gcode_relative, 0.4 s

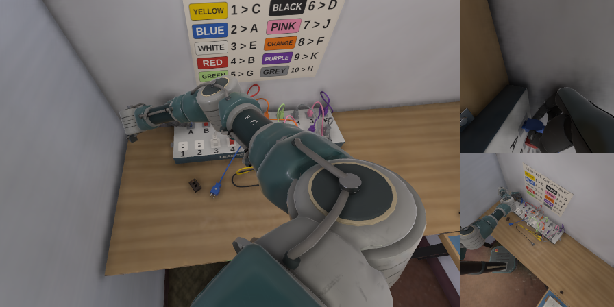R 606 -322 70, -46 -62 -64, 82 -58 -3, 6, tips 14 32 123, 16 61 125, 7 45 63, -10 43 55, -22 42 51. Base. Head -45 57. Camera 104 -52 694, 38 -38 -84, -71 -71 0

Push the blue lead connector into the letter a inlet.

G91 G1 X-4.7 Y1.4 Z-8.8 A0.0 B0.0 C0.0 S0.0
M100 (thumb) 0.7 1.5 -1.5
M100 (index) 1.2 -1.9 -1.4
